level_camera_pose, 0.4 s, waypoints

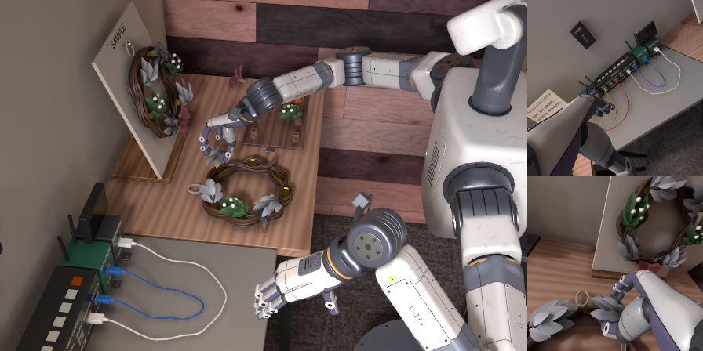R -111 1054 1282, -15 96 -22, -84 0 54, 43, tips 15 17 124, 23 74 125, 7 75 125, -10 43 56, -22 42 51. L 67 857 648, 0 100 0, 99 0 -12, 96, tips 15 12 123, 21 -106 124, 4 -106 125, -13 -107 122, -28 -104 102. Base. Camera 1141, 1 66 75, 100 -1 0
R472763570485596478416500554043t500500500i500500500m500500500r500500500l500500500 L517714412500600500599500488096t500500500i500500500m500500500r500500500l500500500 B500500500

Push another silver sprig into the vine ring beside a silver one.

R472766570485597479416499554023t503537489i498480495m499481493r500500501l501499501
